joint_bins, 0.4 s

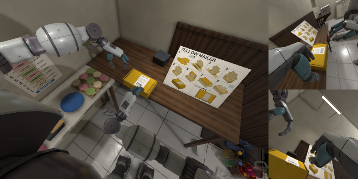R joints 26 10 -80 106 -85 -101 81, 457 118 944, 85 -28 -45, 41 -18 89, 15, tips 21 40 153, 30 75 155, 5 76 155. L joints 66 66 -69 98 112 -59 -53, 596 312 972, -10 -9 -99, -30 95 -5, 60, tips 21 -18 153, 30 -98 155, 6 -98 154. Torso joints 554. Base. Camera 114 23 1520, 51 18 -84, 34 -94 0

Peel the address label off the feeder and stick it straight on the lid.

128 128 128 128 128 128 128 32 128 128 128 128 128 128 128 128 128 125 133 130 123 132 132 132 129 128 128 128 128 128 128 128 128 128 128 128 128 128
